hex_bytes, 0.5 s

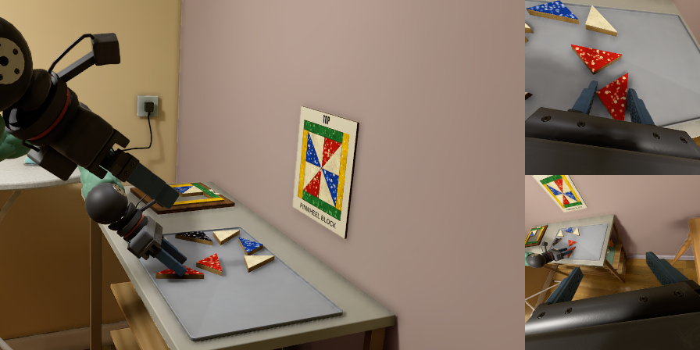R -131 168 625, 52 60 61, 69 12 -71, 110. L -147 512 1189, 76 65 10, 13 0 -99, 52. Base. Camera 540, 2 24 97, 100 -7 0

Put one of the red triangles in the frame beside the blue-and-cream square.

7FD80680080080080000094C65E7147CB8188319C8800800800
